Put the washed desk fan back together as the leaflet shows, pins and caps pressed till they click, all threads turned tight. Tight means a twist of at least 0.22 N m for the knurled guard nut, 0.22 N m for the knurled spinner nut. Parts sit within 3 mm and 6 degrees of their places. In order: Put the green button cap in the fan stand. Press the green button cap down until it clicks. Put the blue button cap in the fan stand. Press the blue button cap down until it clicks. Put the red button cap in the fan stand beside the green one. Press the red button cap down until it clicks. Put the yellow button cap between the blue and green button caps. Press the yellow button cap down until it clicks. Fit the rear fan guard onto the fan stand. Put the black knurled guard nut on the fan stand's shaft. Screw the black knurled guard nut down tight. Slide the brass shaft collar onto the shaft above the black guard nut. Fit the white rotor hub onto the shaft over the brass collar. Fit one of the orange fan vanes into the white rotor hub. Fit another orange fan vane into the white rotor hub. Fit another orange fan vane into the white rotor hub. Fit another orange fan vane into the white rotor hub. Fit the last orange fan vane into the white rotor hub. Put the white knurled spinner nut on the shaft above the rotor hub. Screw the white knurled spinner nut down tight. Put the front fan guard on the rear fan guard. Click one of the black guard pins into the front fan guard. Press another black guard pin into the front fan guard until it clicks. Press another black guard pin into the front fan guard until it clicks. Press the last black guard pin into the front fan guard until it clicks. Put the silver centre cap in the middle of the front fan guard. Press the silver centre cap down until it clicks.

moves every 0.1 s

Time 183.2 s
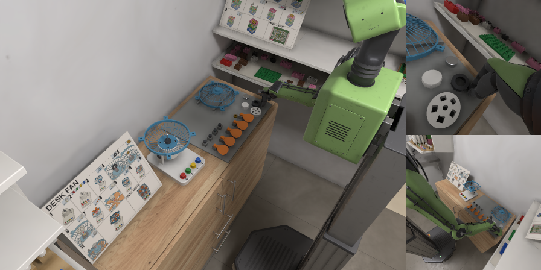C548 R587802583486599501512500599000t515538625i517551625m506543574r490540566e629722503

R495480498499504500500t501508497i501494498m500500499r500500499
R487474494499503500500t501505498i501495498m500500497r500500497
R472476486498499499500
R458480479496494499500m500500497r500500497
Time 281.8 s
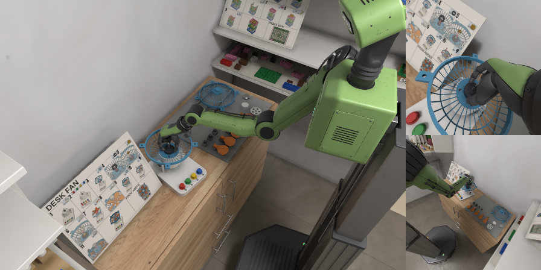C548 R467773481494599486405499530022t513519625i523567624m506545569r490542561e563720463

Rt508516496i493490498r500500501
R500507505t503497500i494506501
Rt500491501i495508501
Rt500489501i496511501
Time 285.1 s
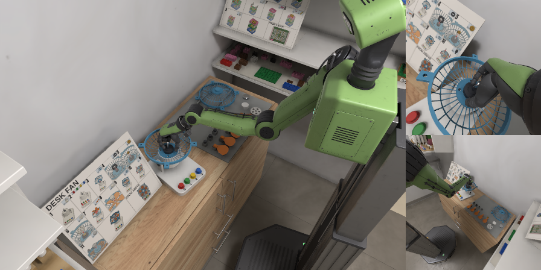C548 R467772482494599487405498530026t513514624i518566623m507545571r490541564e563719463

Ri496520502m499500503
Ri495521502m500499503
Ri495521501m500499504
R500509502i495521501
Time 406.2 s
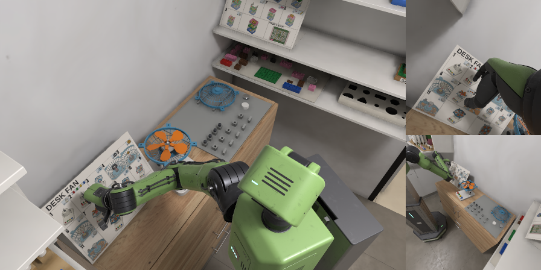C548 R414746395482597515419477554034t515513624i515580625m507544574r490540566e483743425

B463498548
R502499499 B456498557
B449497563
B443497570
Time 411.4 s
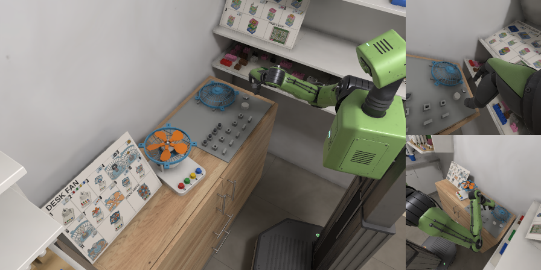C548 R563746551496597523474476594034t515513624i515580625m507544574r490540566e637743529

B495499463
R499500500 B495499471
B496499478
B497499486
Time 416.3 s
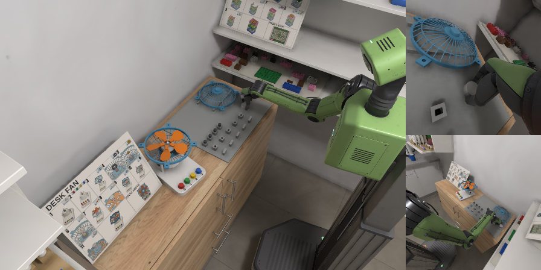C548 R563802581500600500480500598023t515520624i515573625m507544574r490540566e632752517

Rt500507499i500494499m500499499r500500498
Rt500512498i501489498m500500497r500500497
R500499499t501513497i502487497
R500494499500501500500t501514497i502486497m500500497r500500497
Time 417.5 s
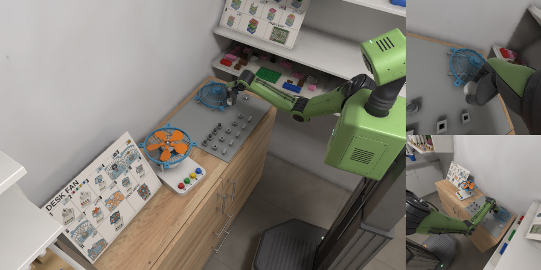C548 R539783568501600494462506592021t515522624i515571625m507544564r490542557e614749515

R462481478498486500500
R472485484499490500500m500501499r500501499
R483491489499494501500
R492496495
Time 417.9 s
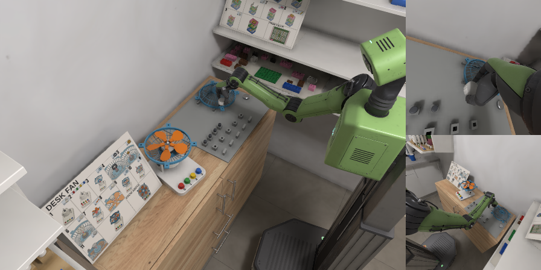C548 R529778562502600493450508586021t515522624i515571625m507545563r490543556e605747512

hold
hold
R500500499
B500500501
B500500510
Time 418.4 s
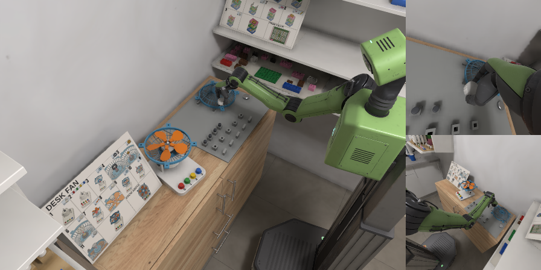C548 R529777562502600492450507586021t515522624i515571625m507545563r490543556e604747512

B500500526
B500500544
R498500499 B500500558
R498500499500499500500 B500500566
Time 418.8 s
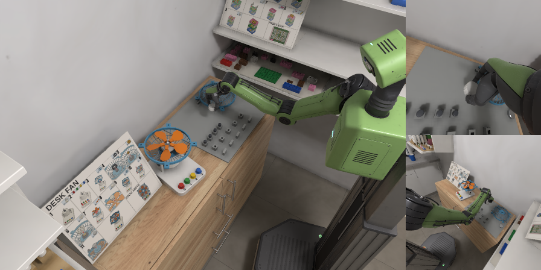C548 R517777552502600492443508582021t515522624i515571625m507545563r490543556e594747507

B500500566
B500500560
R501499500500500500500 B500500549
B500500534
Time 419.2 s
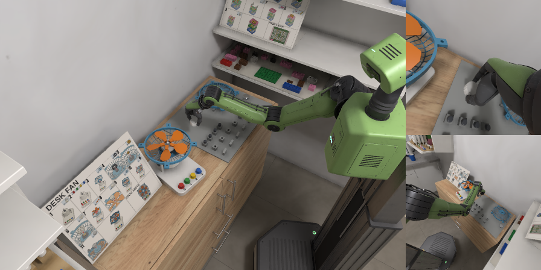C548 R495777526504600493428507569021t515522624i515571625m507545563r490543556e580747497

R501500501 B501500516
R502500502
hold
R500500500
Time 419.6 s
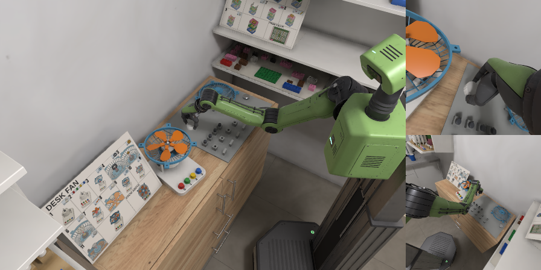C548 R490777520504600494425507566021t515522624i515571625m507545563r490543556e578747496

hold
hold
R500493500500500500500
R499484500
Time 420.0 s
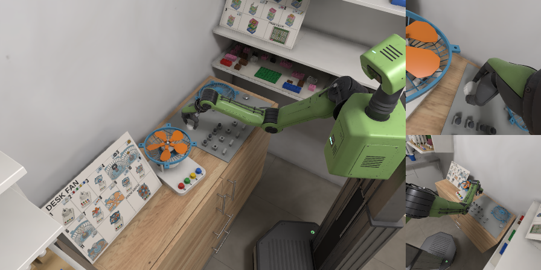C548 R491777521504600494425507566021t515522624i515571625m507545563r490543556e577746496

R495468496500499500500
R491458488500496500500
R484456474500490501500
R478462461500483501500
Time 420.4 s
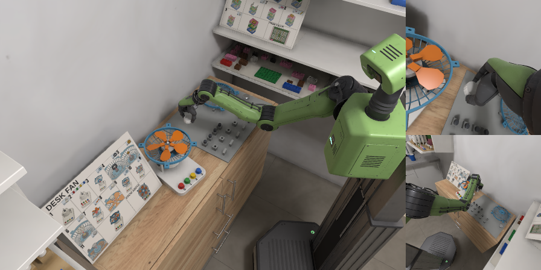C548 R487761515504600494421507561021t515522624i515571625m507545563r490543556e571742494

R472473451501478502500
R469485447502476503500
R469496450502478503500
R470502457502481503500
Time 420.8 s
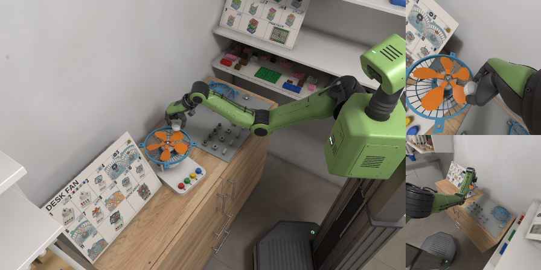C548 R474754495502600498406503533021t515522624i515571625m507545563r490543556e562737482

R477508472502488502500
R486510487501494502500
R494508496
hold
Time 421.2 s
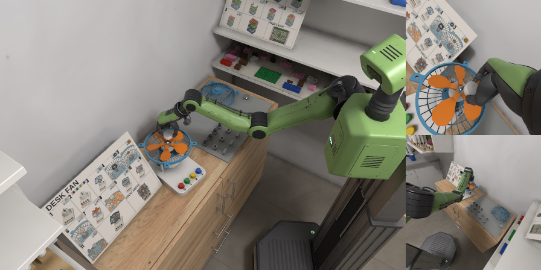C548 R467757488500600500402500521021t515522624i515571625m507545563r490543556e559735478

hold
hold
R498499491500498499500
R497499483499496499500t500514497
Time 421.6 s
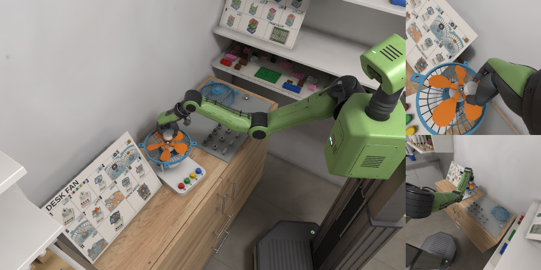C548 R467757487500600500402500520021t515522624i515571625m507545563r490543556e559735477

R497500486
R499501494500498500500
R500502500
hold
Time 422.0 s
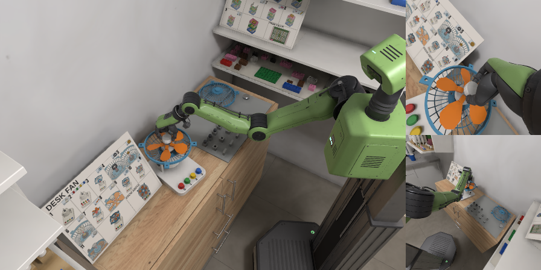C548 R466757483501600500401501517021t515522624i515571625m507545563r490543556e558734475

R501503500
R500503500
R500504500
R500503500
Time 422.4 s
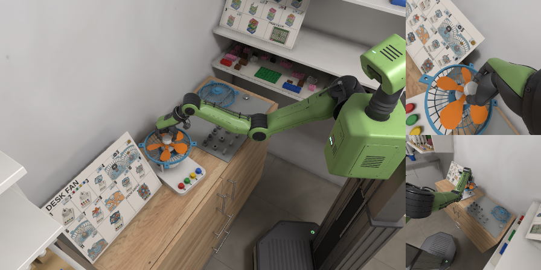C548 R466759483501600500401501517021t515522624i515571625m507545563r490543556e559735475

R500503500
R500503500
R500503500
R500503500
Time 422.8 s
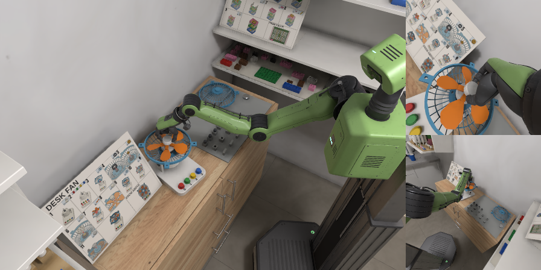C548 R466760483501600499401501517021t515522624i515571625m507545563r490543556e559735475

R500503500
R500502500
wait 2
Rt500507499i501493499
Rt501500500i500499500
Rt500498500i500501500
Rt500497500i500503500
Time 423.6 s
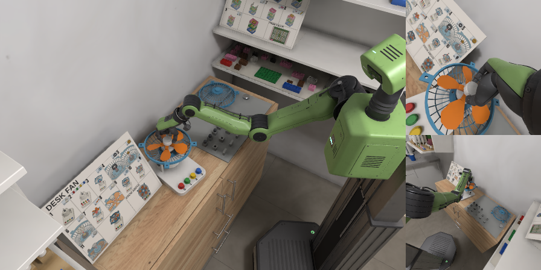C548 R466761483501600499401501517024t515520624i515572625m507545563r490543556e559735475

Rt500497500i500504500
Ri500503500
R500500500i500502500m500499504r500499503
Rt500499500i500501500m500500506r500499505
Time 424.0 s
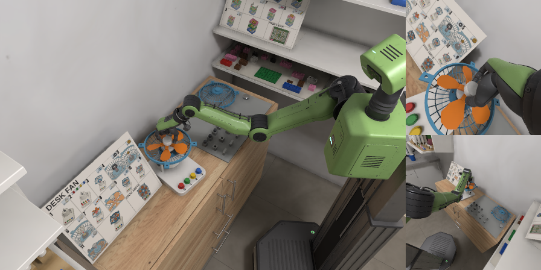C548 R466761483501600499401501517028t515517624i515576625m507545564r490542556e559736475

R500499500i500501500m500500506r500499505
R500497500i500501500m499500506r500499506
R505496494501498501500m499499505r500499505
R514498485501495501500m500499504r500499504
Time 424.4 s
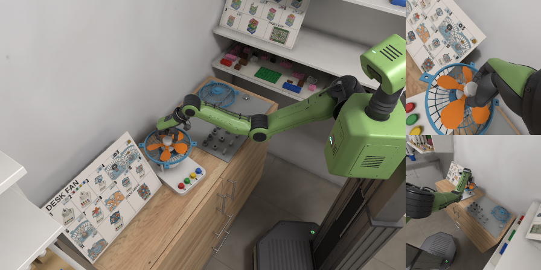C548 R467760482500600500401500516029t515517624i515577625m506544572r490541564e560736475

R514500488500497500500
R504500503500502499500
R501500516500505500500i500493500
R508500521500506500500i500492500
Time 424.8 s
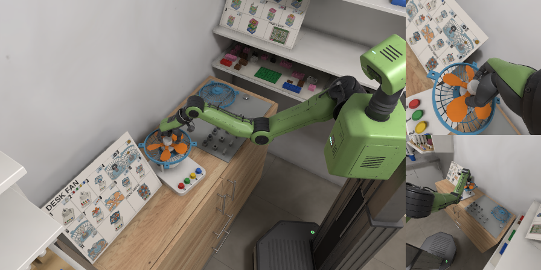C548 R469760482500600500401500516032t515517624i515583625m506543574r490540566e562739474

R506501520500506500500i500490500
R494500517500504499500i500488499
R481499510i500490499
R473499503500500500500i500498500
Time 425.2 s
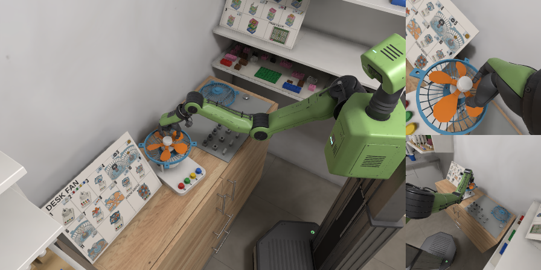C548 R468760488500600500402500522027t515516624i515573625m507543574r490540566e560736478

R479501494500497500500i500503500
R494500485500495501500i500504500
R500500480500495501500t504506500i500503500
R493500477500495501500t507507501
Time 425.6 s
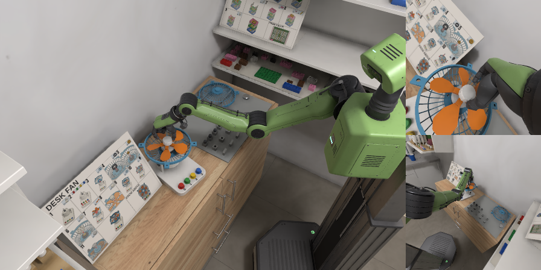C548 R463760484500600500401500516035t509510624i515576625m507543574r490540566e557732475

R493500480500495500500t508509501
R505500485t508514500
R519501492500499500500t504513499
R528501499t500503499
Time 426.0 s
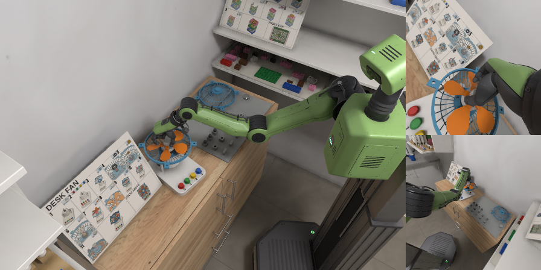C548 R465760478500600500401500511025t518520624i515577625m507543574r490540566e558735472

R522499505500502500500t498497500
R506500513500505500500t497496500
R499501520500506500500
R506500524500507500500t499498500i499495500
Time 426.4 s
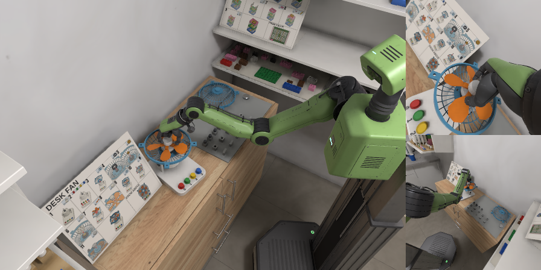C548 R469760481500600500401500516031t516517624i516582625m507543574r490540566e562739474

R507500522500506500500i498493500
R495500518500504499500i499490500
R480500510i500491499
R472499502500499500500i501499500
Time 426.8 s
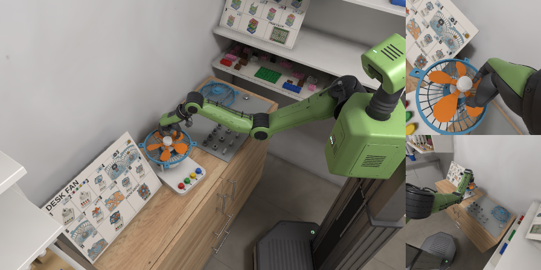C548 R469760488500600500402500522028t515516624i514576625m507543574r490540566e560736478

R479501494500497500500i501502500
R495500485500495501500i500503500
R500499479500494501500t503507500
R493500477500494501500t507508500
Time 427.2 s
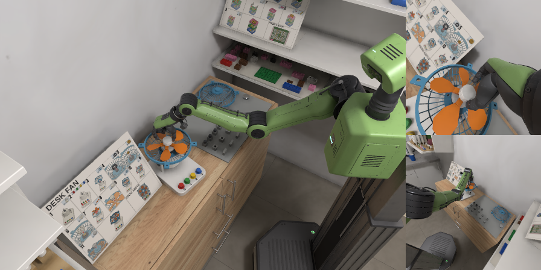C548 R463760485500600500401500517035t510510624i515577625m507543574r490540566e557732475

R493500480500496500500t508510500
R506500485500497500500t507514500
R520501493t503513500
R528501499t499502500
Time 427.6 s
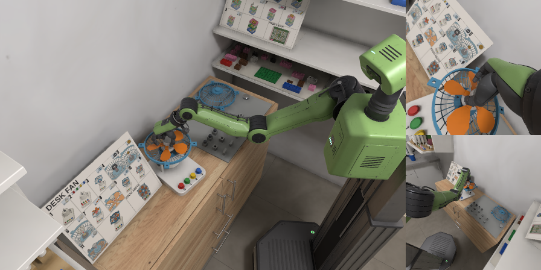C548 R465761478500600500401500511025t518520624i515577625m507543574r490540566e559735472

R521499505500502500500t498497500
R505500513500505500500
R499501520500507500500
R506500524500507500500i499495500
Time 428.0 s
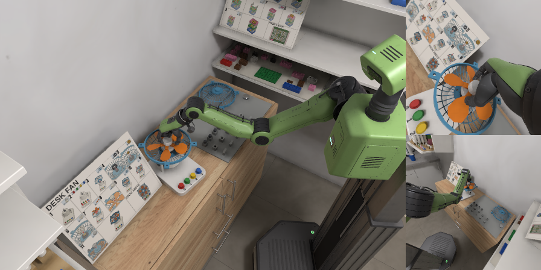C548 R469760481500600500401500516031t516517624i516582625m507543574r490540566e562739474

R507500522500506499500t499499500i499493500
R495500518500504499500i499490500
R480500509i500491499
R472500502500499500500i500499500
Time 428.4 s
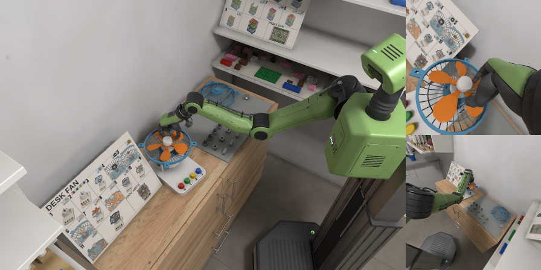C548 R468760488500600500402500522028t515516624i515575625m507543574r490540566e560736478

R479500494500497500500i500502500
R495500485500496501500
R500500479500495501500t504506500i500502500
R493500477500494501500t507508500
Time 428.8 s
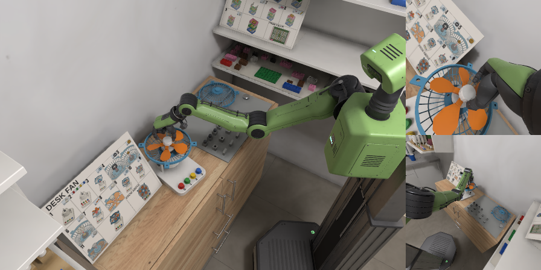C548 R463761485500600500401500517034t509510624i515576625m507543574r490540566e557732475

R494500486t508510500
R508500500500501500500t507514500
R516500510500504500500t504514500
R512500509t501510500
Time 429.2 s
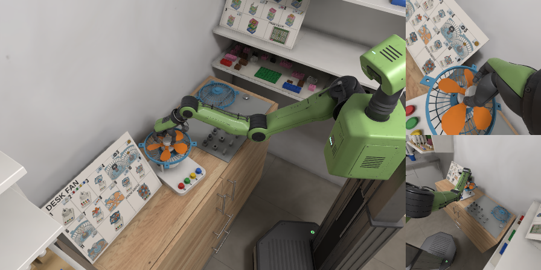C548 R464761481500600500401500515029t519516624i515577625m507543574r490540566e559735474

R505500504
Rt497504500
Rt496502499
R505500495500499500500t496501499
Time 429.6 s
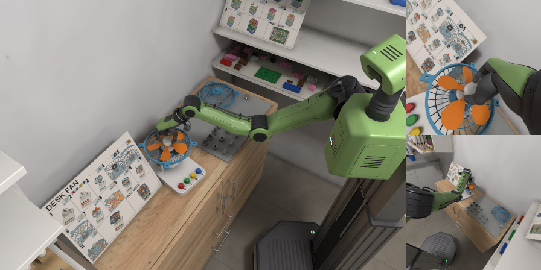C548 R466761483500600500401500516025t518521625i515577625m507543574r490540566e559736475

R514501486500496500500t496500499
R514501488t497498500
R504501503500501499500t500495501
R501501516500505499500i501493500
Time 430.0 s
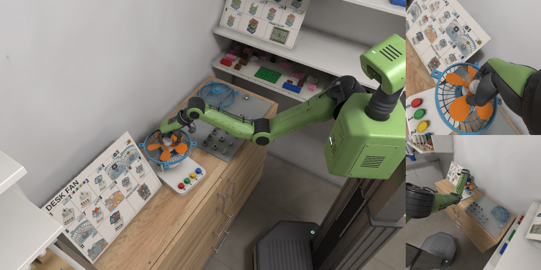C548 R470761480500600500401500514029t514519624i515583625m507543574r490540566e562739473

R508501521500506500500i500492500
R507501520500506500500i500491500
R494500517500504500500i500488500
R480498510i501490499
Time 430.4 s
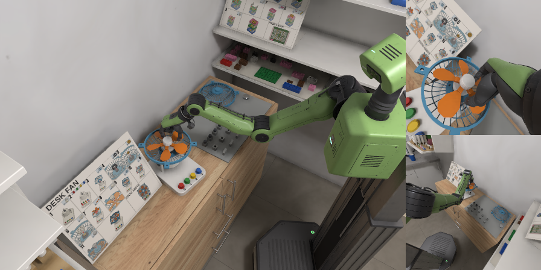C548 R470761488500600500402500521028t515517625i515576626m507543574r490540566e562738477

R473499502500499500500i500499500
R480501494500497500500i500504500
R495500486500496500500
R500499480500495501500
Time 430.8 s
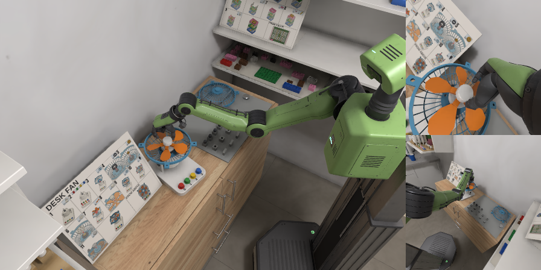C548 R463761486500600500402500518034t510511624i515576625m507543574r490540566e557732476

R493500476500494501500t506507500
R493500479500495500500t508509500
R506500485500497500500t507513499
R520501493t504512499
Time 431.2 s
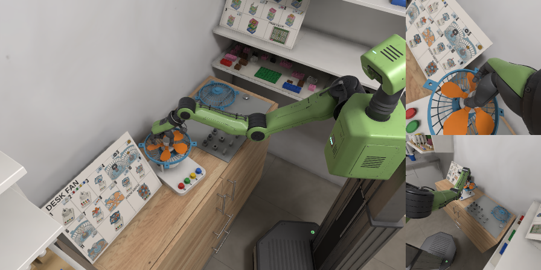C548 R463761478500600500401500511029t517516624i515577625m507543574r490540566e557733472

R528501499t500503500
R520499505500502500500t498498500
R505500513500505500500t497496500
R499500520500506500500t498497500i499498500
